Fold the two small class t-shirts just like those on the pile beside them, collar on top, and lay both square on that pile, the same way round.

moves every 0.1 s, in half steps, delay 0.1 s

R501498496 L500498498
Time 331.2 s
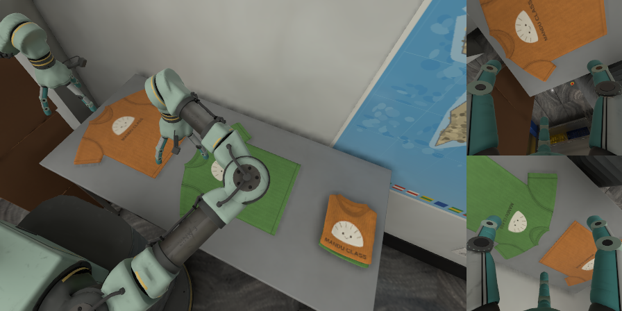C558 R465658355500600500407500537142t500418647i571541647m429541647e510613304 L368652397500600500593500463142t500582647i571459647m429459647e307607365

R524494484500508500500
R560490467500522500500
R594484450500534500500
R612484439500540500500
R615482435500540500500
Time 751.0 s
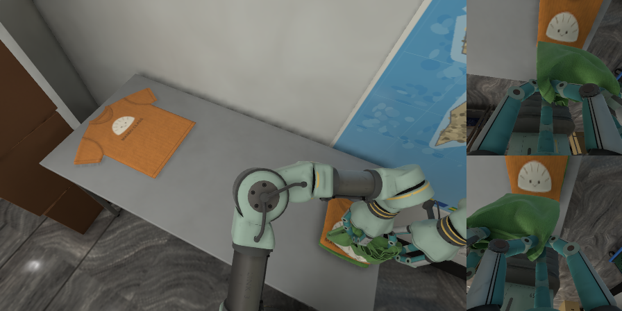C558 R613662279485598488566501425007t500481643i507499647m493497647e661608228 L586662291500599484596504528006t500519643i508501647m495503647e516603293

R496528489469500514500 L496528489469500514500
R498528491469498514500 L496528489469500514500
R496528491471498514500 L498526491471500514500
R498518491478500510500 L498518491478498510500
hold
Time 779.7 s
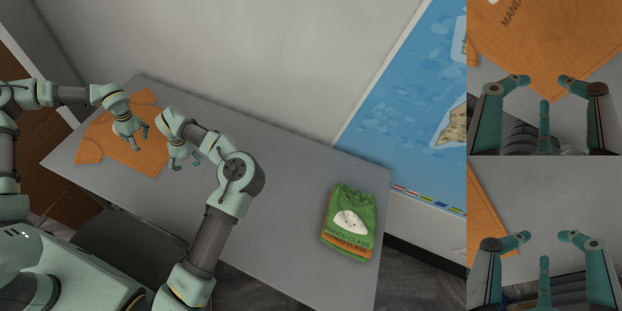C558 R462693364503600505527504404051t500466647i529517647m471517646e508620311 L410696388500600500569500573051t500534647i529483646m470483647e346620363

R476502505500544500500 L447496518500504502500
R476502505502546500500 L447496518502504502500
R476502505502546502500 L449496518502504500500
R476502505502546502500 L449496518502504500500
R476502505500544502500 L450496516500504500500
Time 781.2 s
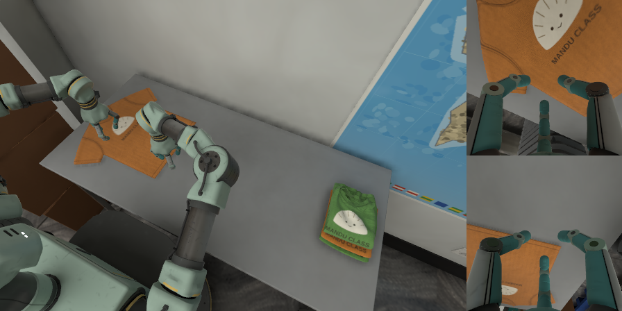C558 R446697369503600502433503426051t500466647i529517647m471517646e494626318 L376697401500600500575500566051t500534647i529483646m470483647e324626355

R477506504502546502500 L449502518502504500500
R481508504502542502500 L454502517502504500500
R487506502500530500500 L467500512
R494502501 L483498503500502502500
hold
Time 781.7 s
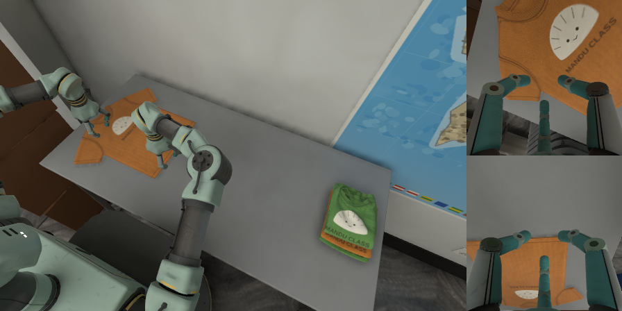C558 R442699370502600501413502450051t500466647i529517647m471517646e490629320 L366698405500600500577499564051t500534647i529483646m470483647e319629352

hold
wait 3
R501496496
L503496496
hold
hold
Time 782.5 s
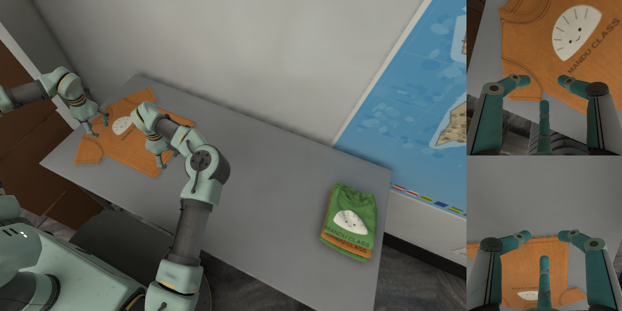C558 R441699370503600501412503452051t500466647i529517647m471517646e489629320 L365698405500600500577500564051t500534647i529483646m470483647e319629352

L502496498
hold
hold
R494502499502514502500 L483500505500502498500
R487506504502530502500 L465504511
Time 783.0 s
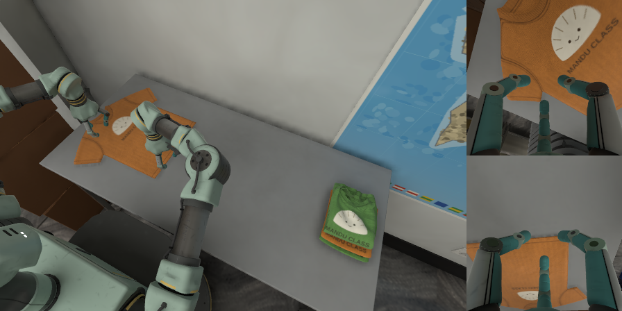C558 R441699370503600501412503452051t500466647i529517647m471517646e489629320 L366698405500600500577500564051t500534647i529483646m470483647e319629352

R481510504502542502500 L450508516500504498500
R478512506500546500500 L447508518500504500500e487522495
R479514504500546500500 L449508518
R483514505500546502500 L450508516500504500500
R483514503502544502500 L452510517500504500500
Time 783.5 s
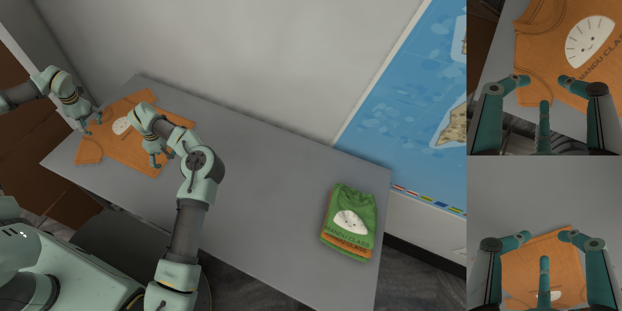C558 R437701372502600500402502480051t500466647i529517647m471517646e486631322 L356700409501600500578500562051t500534647i529483646m470483647e316632351

R485514503502544502500 L452512515502504500500
R483516503502544502500 L454516515502504502500
R485518503500546502500 L452518515502504502500
R485518503500546502500 L454520515500504500500
R487520502500546502500 L456524516500504500500
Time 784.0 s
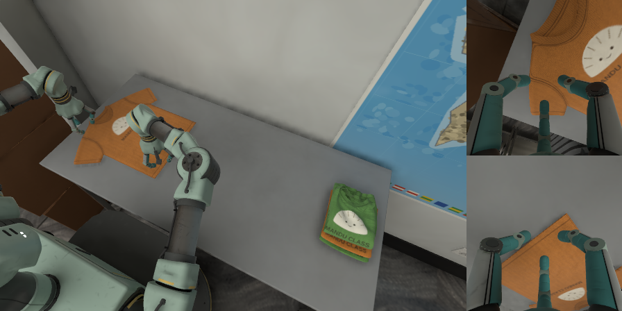C558 R434705373500600500401500513051t500466647i529517647m471517646e483635323 L345704413500600500580500559051t500534647i529483646m470483647e314634350

R490520500500544502500 L460528514500504500500
R492520500502542500500 L465528513
R496512499502530500500 L476520507
L487508502500502500500
hold
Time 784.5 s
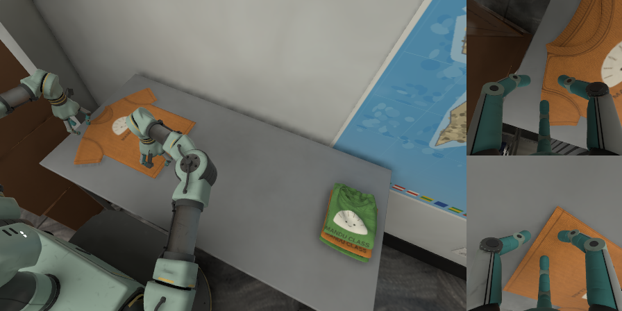C558 R432710374500600500409500542051t500466647i529517647m471517646e481640324 L338710416500600500582500558051t500534647i529483646m470483647e313638350

R501498496
R500498498500500500500
hold
hold
R499512494 L507512495502500500500
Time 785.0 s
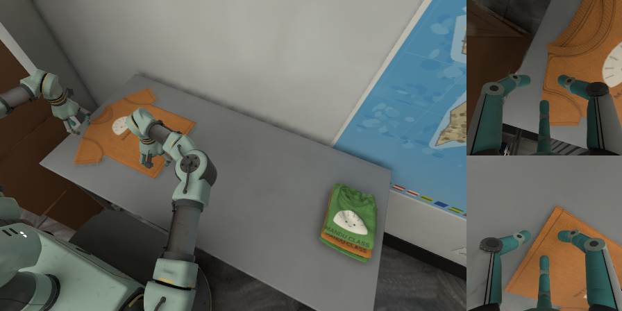C558 R432710374500600500409500542051t500466647i529517647m471517646e481640324 L337710416500600500582500557051t500534647i529483646m470483647e313638350

R500526492 L512526492
R500540490498500500500 L516540489
R500540492 L516540489
R499528494 L514528491
R499514496
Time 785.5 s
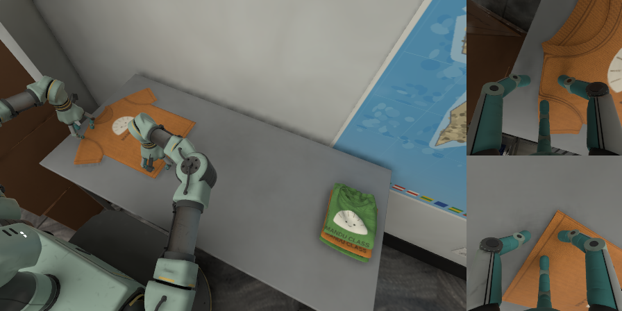C558 R431716373500600499409500542051t500466647i529517647m471517646e481643324 L340717415500600500582500557051t500534647i529483646m470483647e314640350

R501502496
hold
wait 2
R500500498 L500498498
R501502496 L500500498
R501504496 L500504498
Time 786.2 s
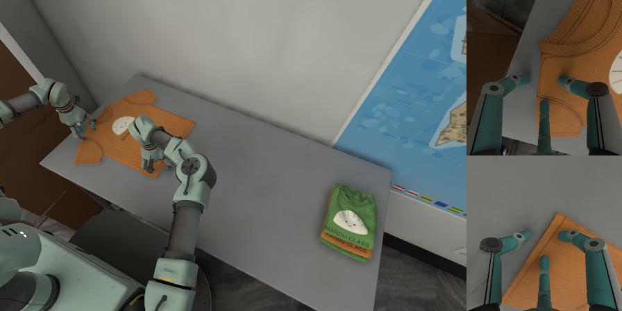C558 R431718373500600500409500542051t500466647i529517647m471517646e480645324 L341718414500600500582500557051t500534647i529483646m470483647e314641351

R501504496 L501504496
R500504498 L501504496
R500506498i501500500
R500504498
hold
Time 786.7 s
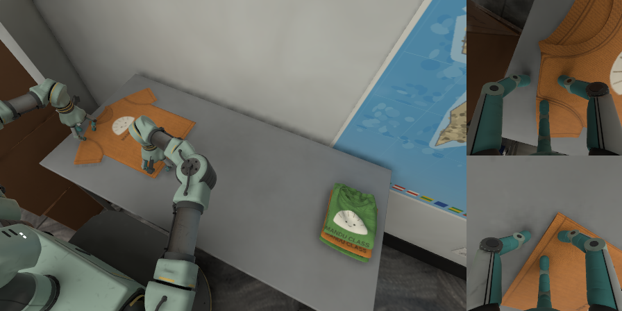C558 R431718373500600500409500542051t500466647i529517646m471517646e480646324 L341718414501600500582499557051t500534647i529483646m471483646e314641351

Rm499500501
Ri501500501
hold
Lm500499501
Lt500501500
Ri501501501
L498502498
Lm499500501
Rm498501501
Rt500505500i497499501m503499501 Lt500496500i497502500m503502501
Ri496498500m504498500 L501502496t500495500i496503500m504502500
R500504498t500505500i495498500 L503502496
R498504498t500505500i495497500m505497500 Lt500495500i496502500m505502500
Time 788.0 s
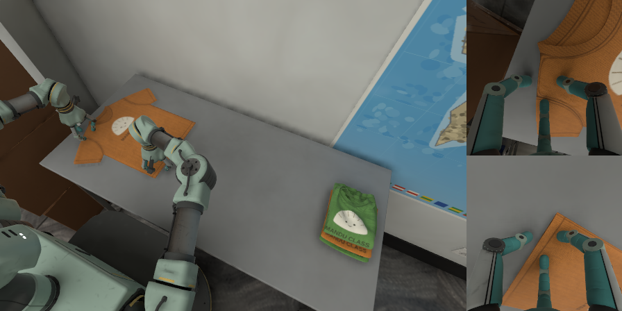C558 R431718373500600500409500542045t500471647i527516647m473516647e480646324 L341718414501600500582499557045t500531647i527485646m473485646e314641351

Rt500505500 L503502496t500495500i496502500m504502500
R498502498t500505500i496498500m504498500 Lt500495500i496502500
Rt500505500i496498500m504498500 L503502495t500495500i496502500m503502500
R498502498t500505500i496498500m504498500 Lt500495500i496502500m503502500
R498502498t500505500i496498500m504498500 L503502495t500495500i496502500m503502501
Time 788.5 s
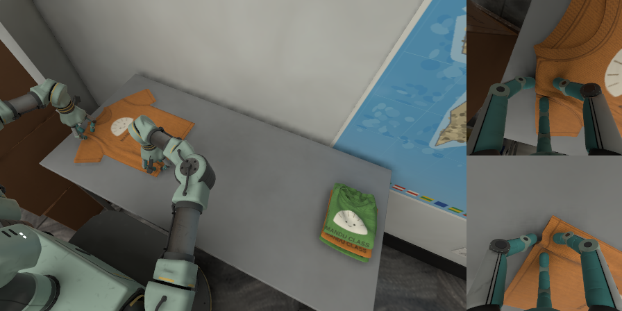C558 R430718373500600500409500542032t500478647i521512646m478512646e480646324 L341718414501600500582499557033t500524646i521488646m478487646e314641351

R498502498t500505500i497498501 Lt500495500i496502500m503502501
Rt500505500i497498501m503498501 L501502494t500495500i496503500m503502500
R498502498t500505500i496498501m503498501 Lt500495500i496503500m504502500
R498504500t500505500i496497500m504498500 L503504496t500495500i496503500m504502500
Rt500505500i495497500m504497500 L503502496t500496500i496502500
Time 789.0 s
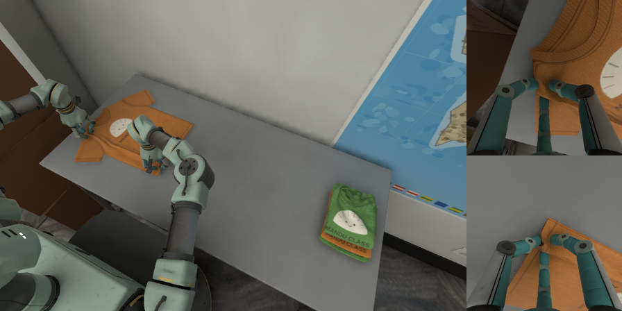C558 R430718373500600500409500542019t500486647i516509647m483510647e479646324 L342718414501600501582499557020t500517646i516491647m483490646e314641351

R498504500t500505500i495497500m504498500 L503502495t500496500i495502500m503502500
Rt500505500m504498500 L501504494500500502500t500496500i495502500m503502501
R498502498t500506499i496498500m504498500 L501504494t500496501i495503500m503502501
R498504498t500506499i496498500m504498500 L501502494t500496501i495503500m503502501
Rt500506499i496497500m504498500 L503504495t500495500i495503499m504502500
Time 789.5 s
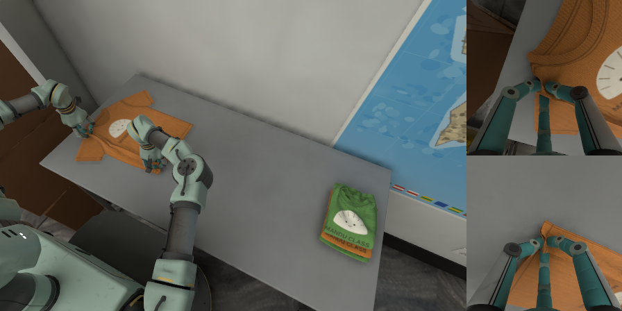C558 R429718374500600500409500542007t500492647i510506647m487507647e478646324 L343718413500600501582499557009t500511647i511494647m487492647e314641351

R498504500t500505499i500499500m504497500 Lt500494500i494504499m504503500
Rt500504498i498498499m502499499 L503504496t500499499i493505498m505503499
R498504498t500513493i486492492m513492493 L501504496i497503498m505504499
R498504498t500521487i476486483m523487484 Lt500493497i492506495m506505497
Rt500526482i470482476m529483477 L501504496t500483492i481512487m516510489
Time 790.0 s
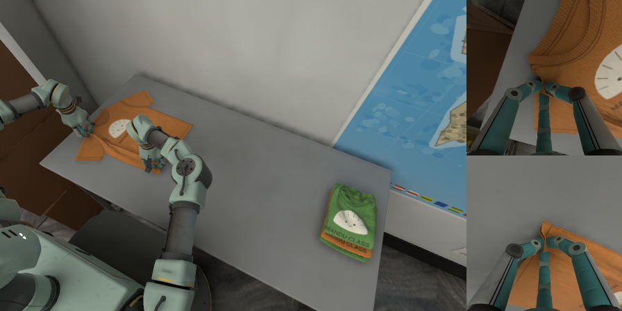C558 R429718374500600500409500542004t500493648i510506647m489507647e477646324 L343718413500600501582500557005t500510647i509494648m490494647e314641351

Rm528483478 L501502496t500476486i472517478m525515480
Rt500525483 Lt500474483i469519473m528517476
Lm528517477
Li470520474
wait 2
R503486496 L500486498
R505470497 L504470501498498502500
R505454497502500500500 L506454501
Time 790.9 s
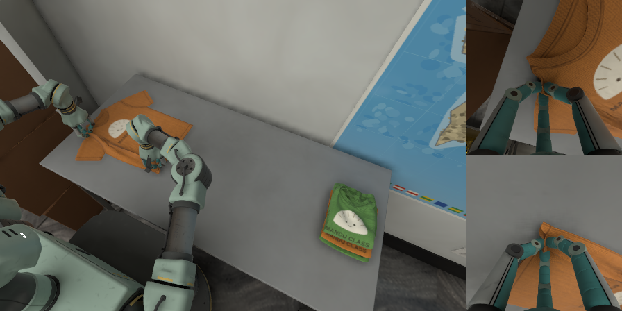C558 R429718374500600500409500542003t500494647i509506647m490507646e477646324 L343718413500600500582500557003t500507647i508493648m491493647e314641351

R509444498 L510444500
R515436495 L515434497
R522426492 L522426494
R526420491 L526418493
R528416491 L528416493
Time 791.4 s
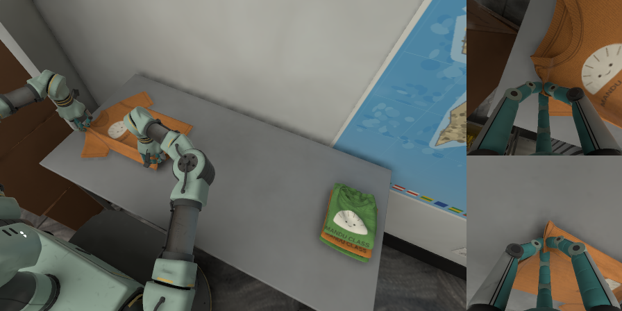C558 R431707374500600500409500542003t500494647i509506647m490507646e480638324 L345707414500600500582501558003t500507647i508494648m491493647e315636351

R528416491 L528414493
R530416492 L528416491
R529416489 L528416491
R531418488 L529418489
R532422484 L529422486
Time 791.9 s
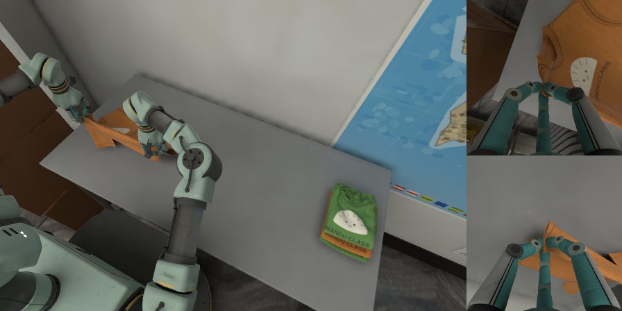C558 R437690373500600500409500542003t500494647i509506647m490507646e485626321 L351690413500600500582501558003t500507647i508494648m491493647e317629351

R531428478 L531426480
R532432474 L532430474
R532432472 L532430472
R532432472 L532432472
R533432470 L532432472
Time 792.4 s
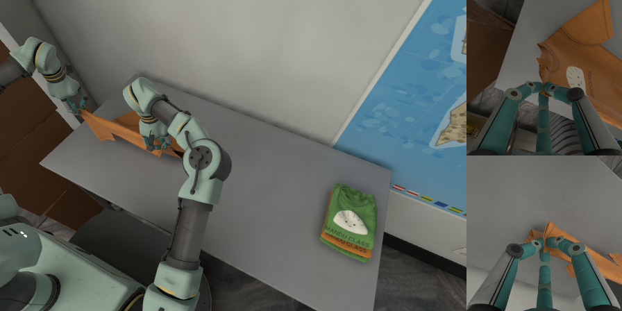C558 R443675369500600500409500542003t500494647i509506647m490507646e491616316 L357675409499600500582501558003t500507647i508494648m491493647e319621350

R532434472 L532434474
R532434472 L532432472
R532434472 L532432472
R533434470 L533434470
R534438464 L534436464
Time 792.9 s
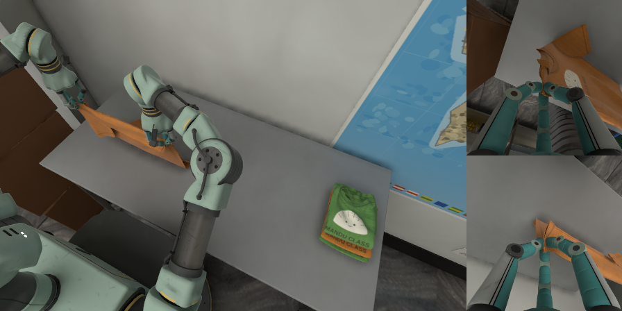C558 R450661364500600500409500542003t500494647i509506647m490507646e496607310 L364661404499600500582501558003t500507647i508494648m491493647e322614349

R537442457 L537442458
R539446451 L538446453
R539448449 L539446451
R539448449 L539448451
R539448451498500500500 L539446451
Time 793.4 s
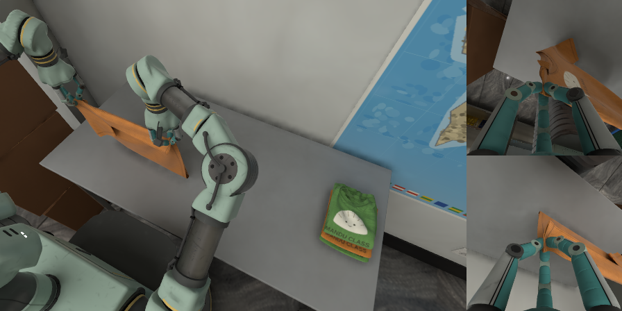C558 R458649356500600501409500542003t500494647i509506647m490507646e504599302 L372649396499600500582501558003t500507647i508494648m491493647e324607347

R539448451 L540448451
R539448451 L539446451
R539450449 L539448451
R541450449 L539448449
R540460445 L540458445e519470487
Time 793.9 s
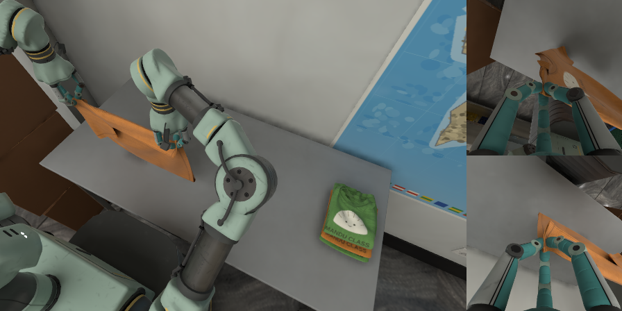C558 R466638346500600500409500542003t500494647i509506647m490507646e510592292 L380638386499600500582501558003t500507647i508494648m491493647e328600344

R540470441 L540470441
R539480437 L541480439
R539484437 L541482439
R539484437 L541482439
R539484437 L539482438
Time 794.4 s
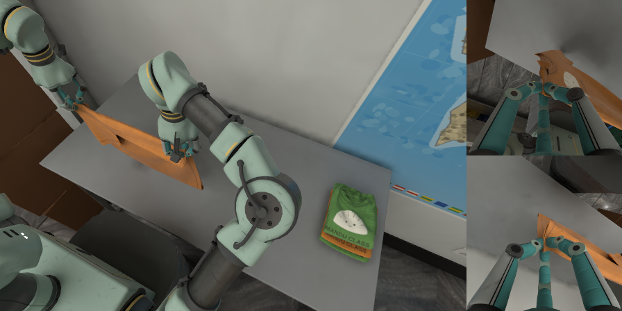C558 R474632334500600500409500542003t500494647i509506647m490507646e519589282 L388632374499600500582501558003t500507647i507494648m491493647e330595342

R539482437 L539484437
R539482437 L539484437
R539482437 L541484437
R539486437 L539484438
R535490436 L535488436
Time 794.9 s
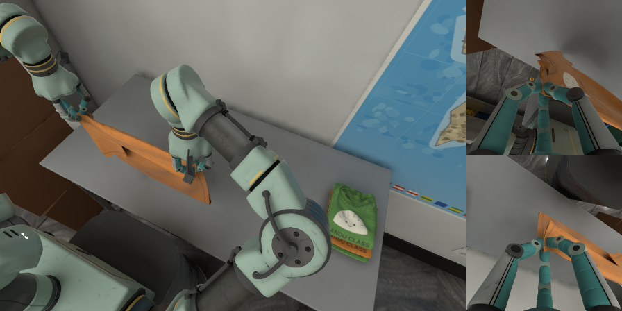C558 R482629321500600500409500542003t500494647i509506647m490507646e527588270 L397629362499600500582501558003t500507647i507494648m491493647e334593342

R533494435 L531492435
R530496435 L528496434
R527496436 L528496434
R525498436 L528496434
R525498438 L525498438
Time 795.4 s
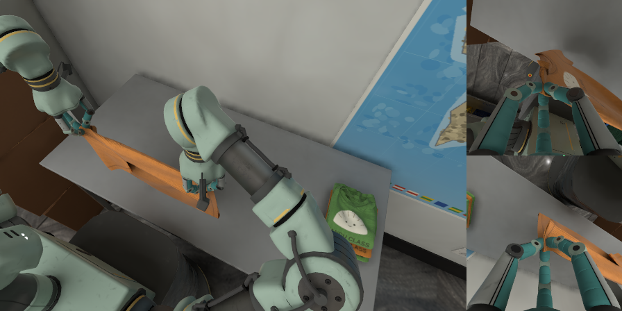C558 R490628308500600500409500542003t500494647i509506647m490507646e534590258 L404628349499600500582501558003t500507647i507493648m491493647e338591342

R517498455 L517498455
R509498475
hold
hold
hold
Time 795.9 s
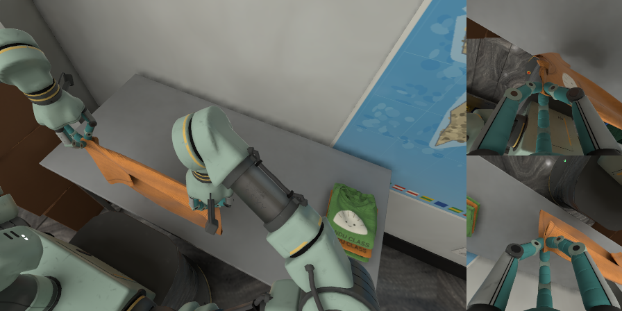C558 R493628300500600500409500542003t500494647i509506647m490507646e538591251 L408628340499600500582501558003t500507647i507493648m491493647e341589343

hold
hold
hold
hold
hold
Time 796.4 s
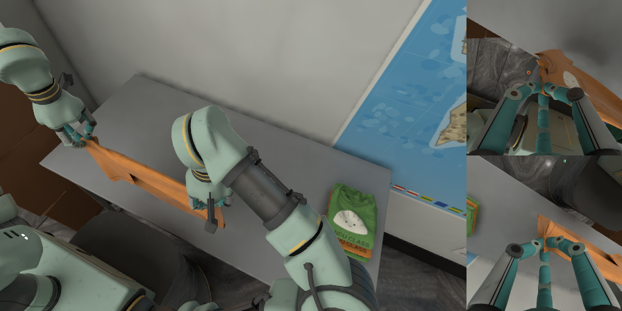C558 R493628300500600500409500542003t500494647i509506647m490507646e538591251 L408628340499600500582501558003t500507647i507493648m491493647e341589343

hold
hold
L498498498
hold
hold
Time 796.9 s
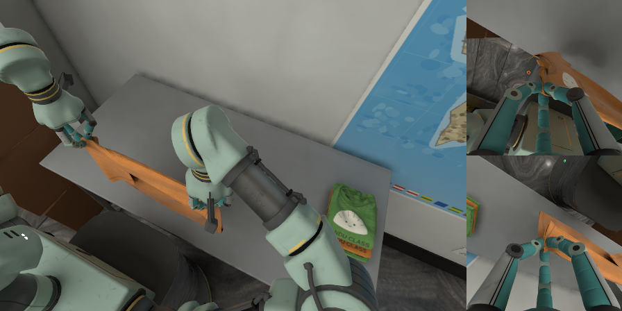C558 R493628300500600500409500542003t500494647i509506647m490507646e538591251 L408628340499600500582501558003t500507647i507493648m491493647e341589343

R498498498502500500500
hold
hold
hold
hold
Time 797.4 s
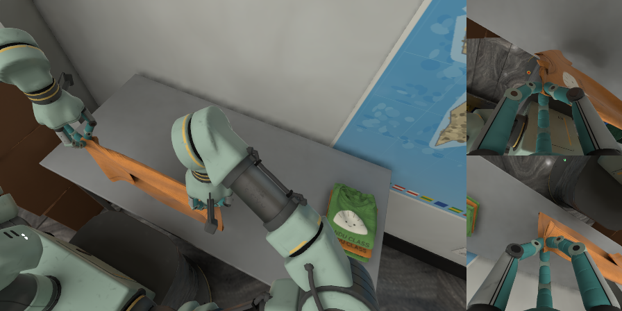C558 R493628300500600500409500542003t500494647i509506647m490507646e538591251 L407628340499600500582501558003t500507647i507493648m491493647e341589343

hold
hold
hold
hold
hold
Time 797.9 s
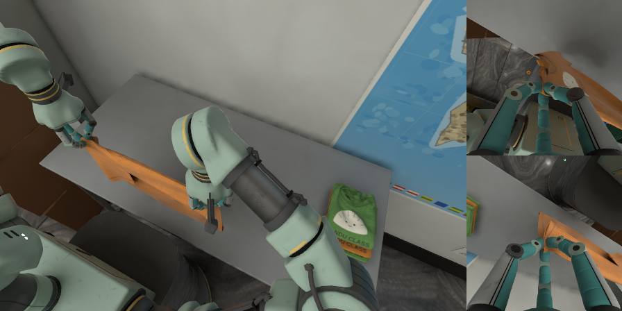C558 R493628300500600500409500542003t500494647i509506647m490507646e538591251 L407628340499600500582501558003t500507647i507493648m491493647e341589343

hold
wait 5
R494506491498500500500 L492508488
R489516484498500502500 L486520479498502500500
R487528475495500503500 L483532472496502499500
R489534475495500503500 L485536473494502501500
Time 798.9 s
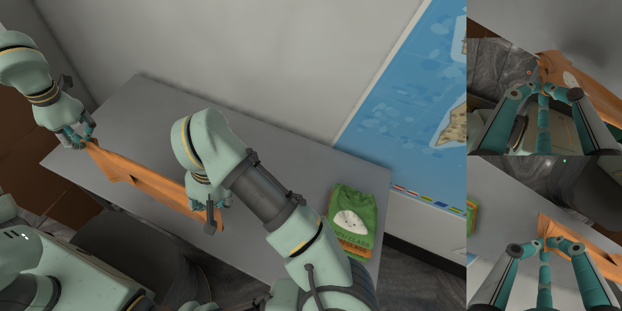C558 R492629299500600500409500542003t500494647i509506647m490507646e538592251 L407629339499600499582501558003t500507647i507493648m491493647e340590343

R495536487493500503500 L495538485493500503500
R500538500493500503500 L500538498493500505500
R504538511493500505500 L506540511493500505500
R507540518491500504500 L507540518491500504500
R513542527491500504500 L513542529491500504500
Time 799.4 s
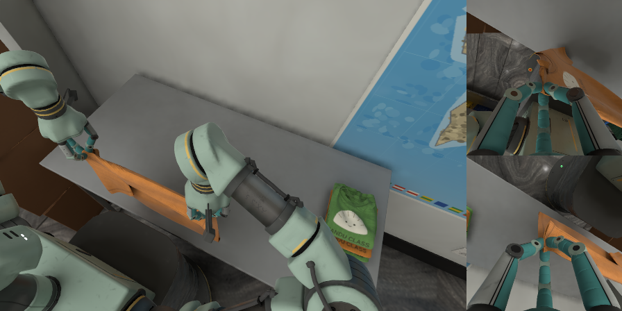C558 R491637297497600495409500542003t500494647i509506647m490507646e541597253 L405638337497600495582505557003t500507647i507493648m491493647e339595347

R517544538489500504500 L517544538489500504500
R521546547489500506500 L521546547489500506500
R522546551489500506500 L524546552489500506500
R524546554489500506500 L524546552489500506500
R524546552489500506500 L524546552489500504500
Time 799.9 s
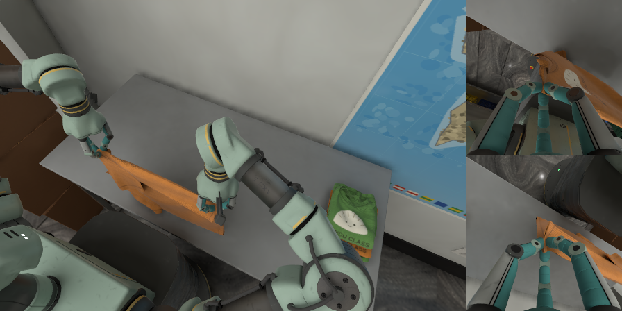C558 R495647305493599487409500542003t500494647i509506647m490507646e543602260 L409647345494599486582513556003t500507647i507493648m491493647e344601353

R524546552489500504500 L524546552489500504500
R524544552491500504500 L524544552491500504500
R526542554493500503500 L526542554493500505500
R528542555493500503500 L526540554493500503500
R526540554493500503500 L526540554493500503500
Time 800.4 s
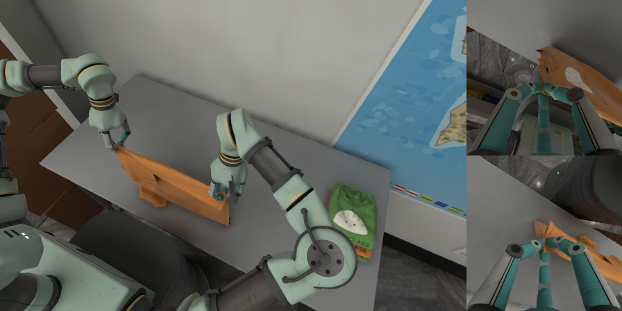C558 R500657316490597479409500542003t500494647i509506647m490507646e542607269 L414657357490597479581520555003t500507647i507493648m491493647e351606358

R526540554493500505500 L526542554493500503500
R525540556493500505500 L525542556493500505500
R525542556493500503500 L525542556493500503500
R525544556496500501500 L525542556495500503500
R526544554498500502500 L525544556498500502500
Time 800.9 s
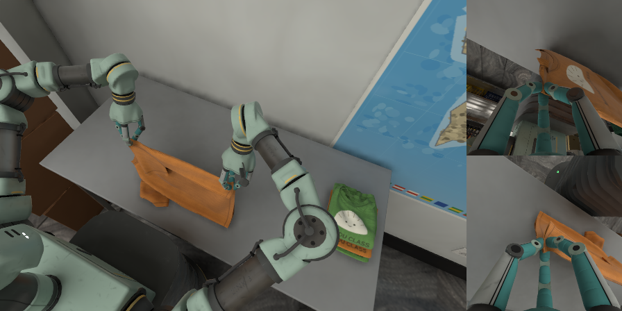C558 R506666329487595473409499542003t500494647i509506647m490507646e539612278 L420667369487595473581526553003t500507647i507493648m491493647e360611362

R528544555 L528544555
R527544557498500500500 L528544555498500500500
R527544557498500500500 L528544555
R527544557 L527544557
R527544557 L527544558500500502500
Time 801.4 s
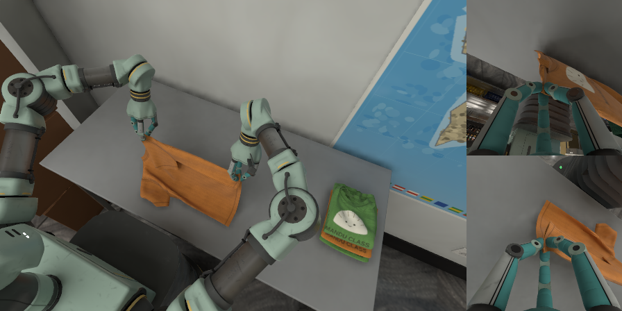C558 R512676341486595471409500542003t500494647i509506647m490507646e534617289 L426676381487595470580528553003t500507647i507493648m491493647e371617365

R527544557500500500500 L527544557500500502500
R525544556 L526544554
R526544554 L526544554500500500500
R521542547 L521544547
R519542538502500498500 L519542538504500499500
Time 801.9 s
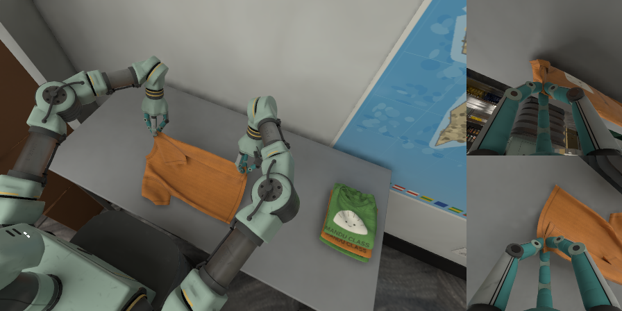C558 R517686354485594470409500542003t500494647i509506647m490507646e526625300 L432686394486594469580529553003t500507647i507493648m491493647e385624366

R516540532507500497500 L514540531507500497500
R515540527507500495500 L515540527509500496500
R513540527509500496500 L513542529507500495500
R513542529507500495500 L515542527507500495500
R513542529507500497500 L513542529507500497500
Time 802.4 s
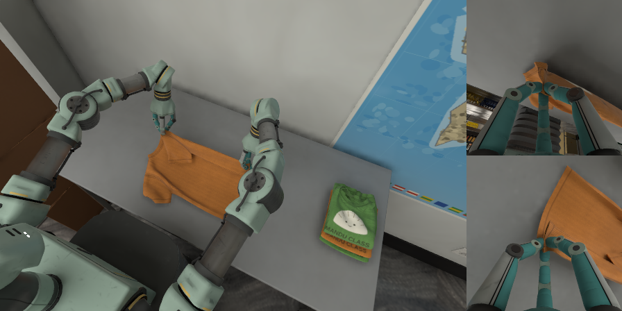C558 R521695362487595473409500543003t500494647i509506647m490507646e520633307 L436696402488595473581526553003t500507647i507493648m491493647e394632366

R513542527507500497500 L513540527509500498500
R512536523509500496500 L512536523509500498500
R509532518509500496500 L509532518509500496500
R507528514509500494500 L507528516511500496500
R505528513509500496500 L505528513511500496500
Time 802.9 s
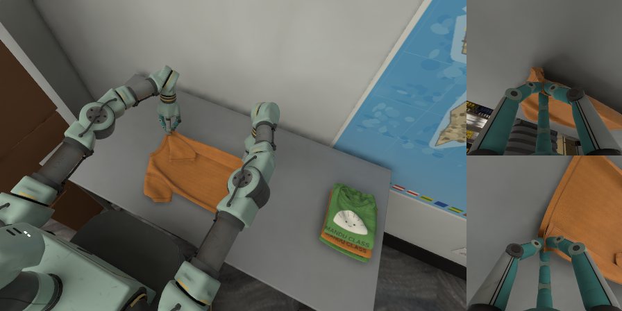C558 R525704369489597478410500543003t500494647i509506647m490507646e514641312 L439705409490597478581521555003t500507647i507493648m491493647e403641365

R507526514511500494500 L505528513511500496500
R506526511509500496500 L506526511509500496500
R505518505 L503518505
R500508500504500499500
L497500495
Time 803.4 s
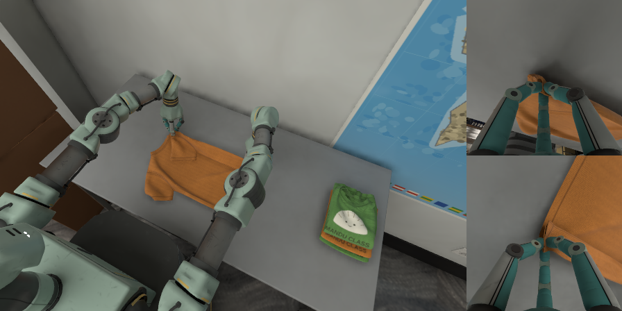C558 R527711373492598484409500542003t500494647i509506647m490507646e512646314 L441711413492598484582515556003t500507647i507493648m491493646e405645364

hold
hold
hold
hold
hold
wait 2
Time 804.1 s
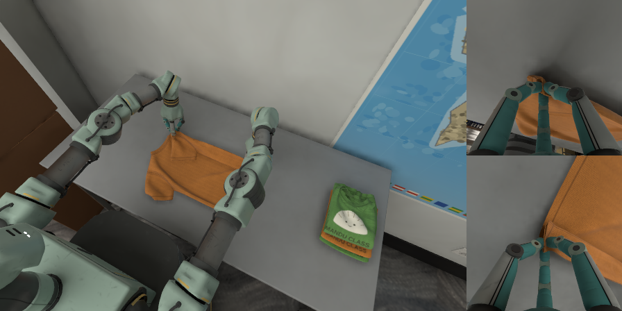C558 R527711374492599485409499542003t500494647i509506647m490507646e512646314 L441711413492598484582515556003t500507647i507493648m491493646e406646364

R496500487t500520486i475485481m523485482 L494500489t500480487i474517478m523515481
R497504485500500498500t500503494i491494492m509494492 L493502486502498498500t500497495i491507491m508506492
R499504485t500485499i508504499m492503499 L492502488t500514499i510497498m492497499
R498504489t500483500i514508501m487507501 L493502493503500496500t500518500i515493499m486493500
R499502494502500498500t500480501i516510502m484509503 L496502497503500496500t500520501i517491501m485491502
R499504496502500498500t500490501i510506502m490506502 Lt500510501i511494501m490494502
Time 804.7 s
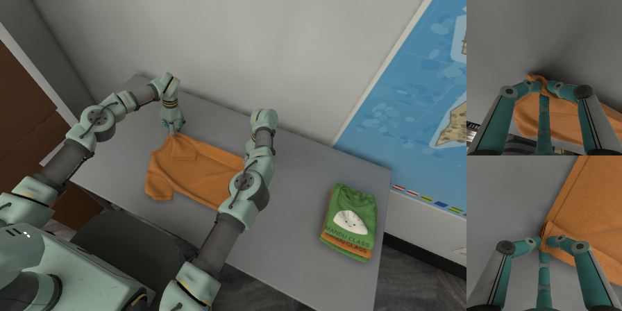C558 R527712372493599485409500542017t500483646i514508645m485508645e515645312 L441712413493599485581514557017t500518645i513492645m486492645e401644366

R500502498i503502500m497502500 L498502498502500498500t500503501i504498501m497498501
R500500498504500499500 L498502500504500499500t500499500
R504498503507500497500t500501500m501500500 L499500504507500497500
R507496506511500496500 L498498510509500496500t500499500
R510494510511500494500 L501494515511500494500
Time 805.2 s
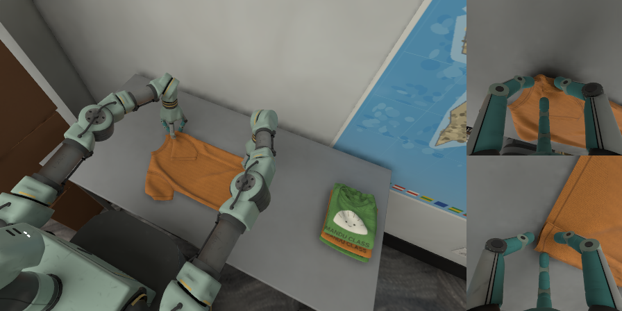C558 R528713373494599487409500542038t500473647i523513647m477513646e516645311 L441713414495599488582511557038t500527646i523487647m477486647e399645366

R512494511514500493500 L501494516513500495500
R512494513514500493500 L500492518513500495500
R512494513514500493500 L500492518513500495500
R512488513513500495500 L500488518514500493500
R514484511513500495500 L501484516514500493500
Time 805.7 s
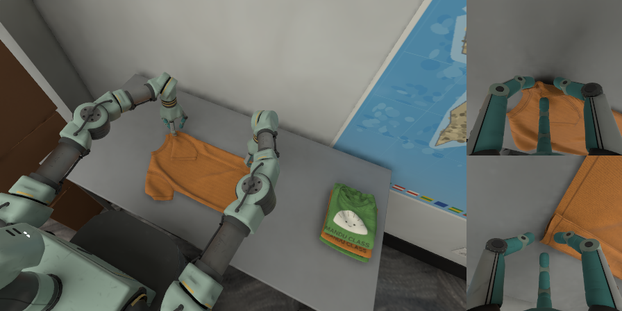C558 R530712377499600496409500542037t500473647i523513647m477513647e520644309 L442712418499600496582503557037t500527647i523487647m477486647e396643367

R515478509514500493500 L499480516514500493500
R512478511514500493500 L499478516514500493500
R512478511516500493500 L498478518516500493500
R511476508513500495500 L499474516516500493500
R506464499511500496500 L497464504
